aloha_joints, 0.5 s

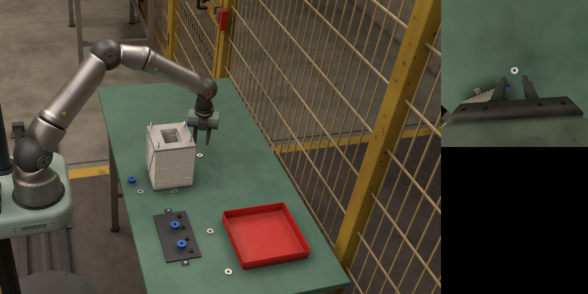R joints -32 43 -33 84 25 61 104, 620 113 73, 0 0 -100, 94 -34 0, 34. Torso joints 484. Base. Camera 101 -1395 1281, 29 74 -61, 95 -30 10
[-0.558, 0.747, -0.570, 1.457, 0.429, 1.068, 1.814, 0.31, 0.484, 0.000, 0.000, 0.000]

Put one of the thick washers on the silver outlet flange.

[-0.547, 0.786, -0.549, 1.487, 0.457, 0.992, 1.800, 0.31, 0.484, 0.000, 0.000, 0.000]
